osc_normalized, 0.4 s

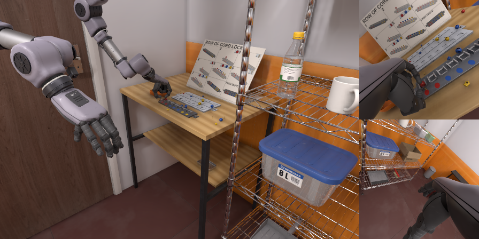R 167 -270 969, 0 0 -100, 100 0 0, 96, tips 15 -12 123, 26 105 124, 5 106 125, -16 106 122, -40 102 103. L 51 368 828, 1 1 -100, -51 -86 -1, 5, tips 16 -34 109, 22 -64 113, 5 -43 74, -11 -40 66, -27 -38 60. Base. Camera 524 -649 1273, -31 83 -45, 94 34 -1

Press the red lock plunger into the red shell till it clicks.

[0.000, 0.000, 0.000, 0.000, 0.000, 0.000, -1.00, 0.000, 0.000, 0.000, 0.000, 0.000, 0.000, 0.000, 0.000, 0.000, 0.000, 0.000, 0.000, 0.000, 0.000, 0.000, -0.001, -0.001, 0.069, 0.000, 0.000, 0.000, 0.92, 0.000, 0.000, 0.000, -0.001, 0.040, -0.026, 0.000, 0.000, 0.000, 0.000, 0.000, 0.000, 0.000, 0.000, 0.000, 0.000, 0.000, 0.000]
